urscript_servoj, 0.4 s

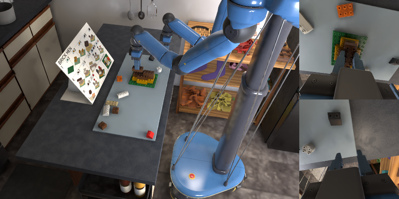R joints 20 -3 117 0 -113 -20, 383 -325 987, 0 0 -100, 0 -100 0, 41. L joints -35 32 73 0 -105 33, 523 -90 1015, 0 0 -100, -2 -100 0, 24. Torso joints 820. Base. Camera 251 1058 1910, 12 -70 -71, -98 -19 2
servoj([0.3416, -0.0608, 2.0359, -0.0048, -1.9736, -0.3440]) # right
rq_move(143) # right
servoj([-0.6027, 0.5507, 1.2744, 0.0006, -1.8252, 0.5794]) # left
rq_move(189) # left
set_torso([0.820])
set_base([0.000, 0.000, 0.0000])

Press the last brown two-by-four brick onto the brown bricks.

servoj([0.3429, -0.0601, 2.0345, -0.0040, -1.9735, -0.3449]) # right
servoj([-0.6007, 0.5427, 1.2495, 0.0016, -1.7884, 0.5783]) # left
rq_move(254) # left
set_base([0.000, 0.000, 0.0001])
